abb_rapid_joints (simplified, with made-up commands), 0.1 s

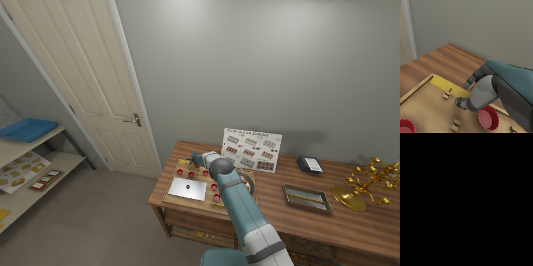R joints -31 77 61 -3 36, 692 416 34, 1 42 -91, 100 5 3, 16, tips 15 25 124, 15 69 125, 7 43 74. Torso joints 747. Base. Camera 24 191 890, 76 16 -63, 21 -98 0
MoveAbsJ [-30.9,76.7,61.3,-2.8,36.1], v10, fine, tool0;
g_MoveTo 16.1;
Set_thumb [15.3,25.0,124.0];
Set_index [14.7,68.8,125.1];
Set_middle [6.5,43.2,74.4];
Set_torso [746.8];
Set_base [0.0,0.0,0.0];

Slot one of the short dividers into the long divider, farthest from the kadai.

MoveAbsJ [-31.2,77.4,63.6,-11.3,38.7], v400, fine, tool0;
g_MoveTo 16.4;
Set_thumb [15.4,24.8,124.0];
Set_index [14.5,68.7,125.1];
Set_middle [6.5,43.1,74.4];
